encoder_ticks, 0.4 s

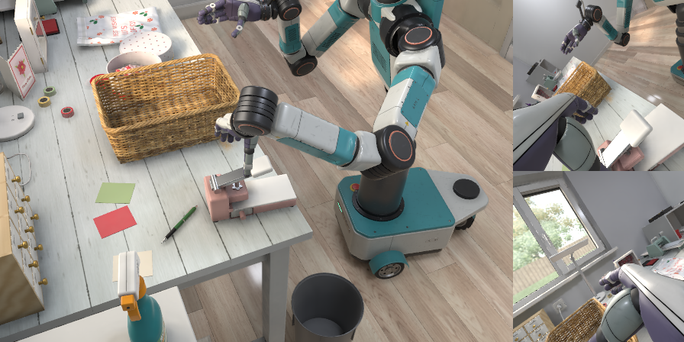R joints 40 15 -22 142 -3 -77 96, 560 -62 988, 68 70 -21, 73 -64 22, 93, tips 15 -10 122, 21 103 119, 4 105 123, -13 105 119, -28 101 98. L joints 80 58 -31 74 102 -107 -69, 566 392 919, 12 1 -99, -8 100 0, 93, tips 15 10 122, 21 -103 119, 4 -104 123, -13 -105 120, -29 -100 100. Torso joints 205. Camera 663 1208 1670, -11 -70 -70, -99 17 -1
2508,2215,1797,3660,2015,1167,3135,93,15,-10,122,21,103,119,4,105,123,-13,105,119,-28,101,98,2961,2708,1690,2891,3209,833,1264,93,15,10,122,21,-103,119,4,-104,123,-13,-105,120,-29,-100,100,205

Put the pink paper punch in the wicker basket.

2509,2214,1797,3662,2014,1166,3135,93,15,-10,122,21,103,119,4,105,123,-13,105,119,-28,101,98,2904,2720,1697,2910,3209,872,1241,89,15,5,122,21,-101,120,4,-99,123,-13,-100,119,-28,-98,101,205
